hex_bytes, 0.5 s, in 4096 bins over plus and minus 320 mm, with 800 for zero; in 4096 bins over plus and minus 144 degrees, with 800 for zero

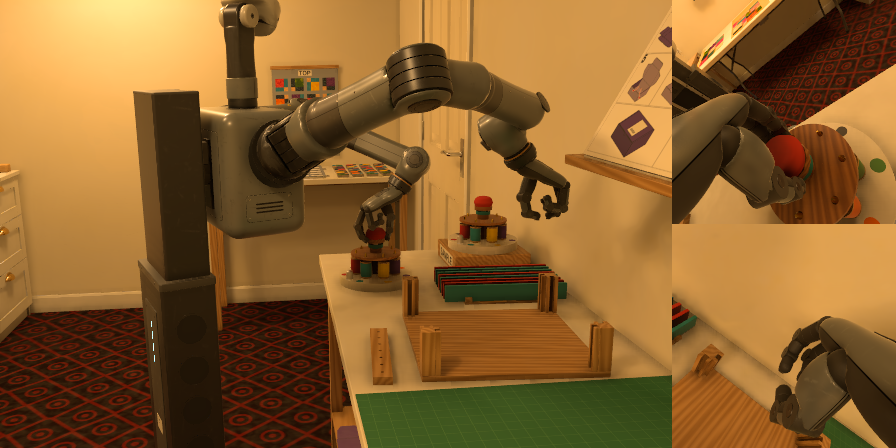R 418 316 1401, 0 100 0, 99 0 11, 5, tips 17 31 108, 25 61 109, 6 44 75, -13 41 66. L 95 436 1790, 0 100 0, 98 0 18, 42, tips 17 -17 123, 26 -76 125, 6 -75 124, -13 -42 57. Base. Camera 560, 0 22 98, 100 2 0

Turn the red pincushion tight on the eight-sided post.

800800800800800800F2A8008008008008008008008008008008008008078008008057FCB56B63800800800800800800800800800800800800800800800
